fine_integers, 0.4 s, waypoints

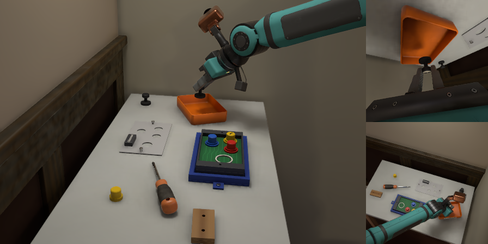R 861 -278 88, 65 -22 -73, 33 94 1, 21. Camera 498 747 470, 34 -84 -42, -92 -39 3
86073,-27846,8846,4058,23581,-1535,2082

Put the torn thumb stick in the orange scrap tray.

87469,-30209,8206,4056,23538,-1573,0
